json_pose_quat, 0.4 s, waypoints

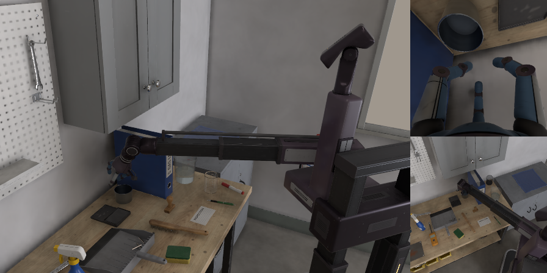R 471 940 128, 41 31 -86, -7 95 31, 48, tips 0 -21 147, 33 19 146, -32 19 147. Camera -1042 1122 1063, 83 -35 -43, -37 -93 5
{"arm": {"position": [0.471, 0.940, 0.128], "rotation": [0.214, 0.001, 0.964, 0.159], "gripper": 0.048, "thumb": [0.000, -0.021, 0.147], "index": [0.033, 0.019, 0.146], "middle": [-0.032, 0.019, 0.147]}}

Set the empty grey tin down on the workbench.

{"done": true}
